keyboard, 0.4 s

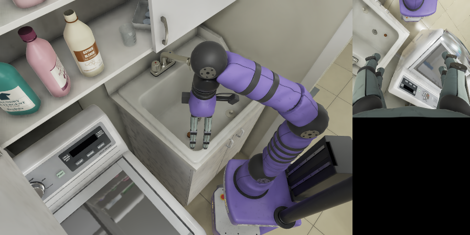R 69 602 358, 0 100 0, -3 0 -100, 126, tips 18 -74 147, 18 74 147, -18 74 147, -18 -74 147. Camera 1353, 0 85 53, 100 0 0

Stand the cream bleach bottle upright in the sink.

> r8
